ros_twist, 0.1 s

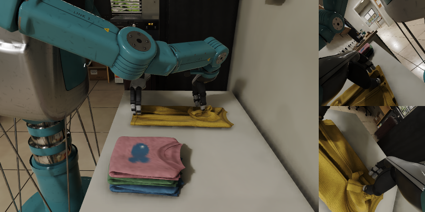R 558 45 780, 10 -14 -98, -15 98 -16, 36, tips 15 21 124, 21 72 126, 4 72 125. L 329 7 775, 0 -28 -96, -1 96 -28, 31, tips 15 -24 124, 21 -69 125, 5 -70 125. Base. Camera 421 -729 1152, -2 90 -44, 100 2 0

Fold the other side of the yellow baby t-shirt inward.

right_twist: {linear: {x: 0.000, y: 0.074, z: 0.002}, angular: {x: 0.07, y: -0.03, z: -0.11}}
right_gripper: {position: 0.036}
right_thumb: {thumb_x: 0.000, thumb_y: 0.000, thumb_z: 0.000}
right_index: {index_x: 0.000, index_y: 0.000, index_z: 0.000}
right_middle: {middle_x: 0.000, middle_y: 0.000, middle_z: 0.000}
left_twist: {linear: {x: -0.001, y: 0.041, z: 0.023}, angular: {x: 0.15, y: 0.00, z: 0.09}}
left_gripper: {position: 0.031}
left_thumb: {thumb_x: 0.000, thumb_y: 0.000, thumb_z: 0.000}
left_index: {index_x: 0.000, index_y: 0.000, index_z: 0.000}
left_middle: {middle_x: 0.000, middle_y: 0.000, middle_z: 0.000}
cmd_vel: {linear: {x: 0.000, y: 0.000}, angular: {z: 0.00}}
